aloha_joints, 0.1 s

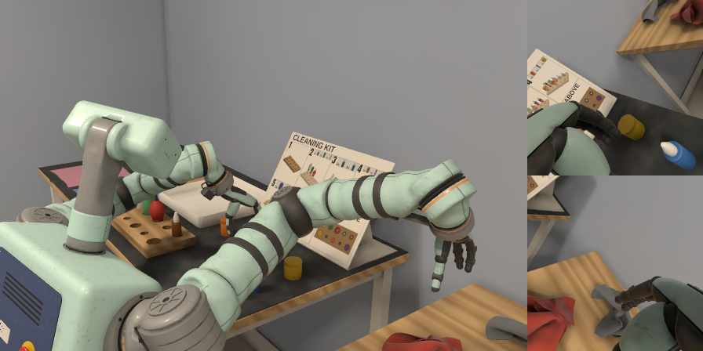R joints 125 13 83 102 -17 -139 -28, 527 -440 1032, 0 0 -100, 100 0 0, 81, tips 13 -10 103, 18 89 104, 3 90 105. L joints 91 51 -39 115 105 -113 83, 540 65 949, 0 1 -100, -87 50 1, 52, tips 13 -7 105, 17 -71 106, 3 -71 105. Torso joints 106. Base. Camera -238 -751 1461, 68 66 -32, 70 -72 0
[1.595, 0.889, -0.684, 2.004, 1.831, -1.980, 1.448, 0.64, 0.013, -0.007, 0.105, 0.017, -0.071, 0.106, 0.003, -0.071, 0.105, 2.183, 0.227, 1.457, 1.783, -0.299, -2.421, -0.488, 1.00, 0.013, -0.010, 0.103, 0.018, 0.089, 0.104, 0.003, 0.090, 0.105, 0.106, 0.000, 0.000, 0.000]

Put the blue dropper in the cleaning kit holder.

[1.569, 0.809, -0.715, 2.000, 1.745, -1.950, 1.444, 0.65, 0.013, -0.007, 0.105, 0.017, -0.072, 0.106, 0.003, -0.072, 0.105, 2.182, 0.226, 1.458, 1.783, -0.299, -2.421, -0.488, 1.00, 0.013, -0.010, 0.103, 0.018, 0.089, 0.104, 0.003, 0.090, 0.105, 0.107, 0.000, 0.000, 0.000]
